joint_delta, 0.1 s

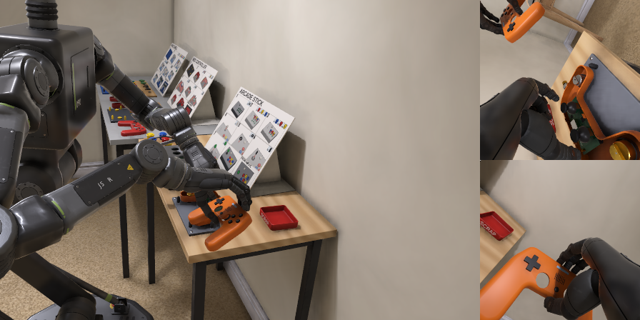R joints 13 63 -30 135 13 -52 44, 436 -236 166, 44 -1 -90, 85 32 42, 52, tips 15 14 124, 21 81 125, 4 81 125, -13 82 122, -28 77 109. L joints 36 32 -61 121 25 -66 -10, 402 27 78, 44 13 -89, -29 96 0, 57, tips 15 2 124, 15 -96 126, 6 -44 74, -10 -40 66, -22 -39 60. Torso joints 303. Base. Camera 364 -981 612, 11 91 -39, 99 -9 7

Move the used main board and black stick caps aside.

R500500500500500500500485t501534491i499480497m500490498r500495499l500500500 L487501494486486522497495t500495500i500505500m500500501r500500501l500500500 B500500500
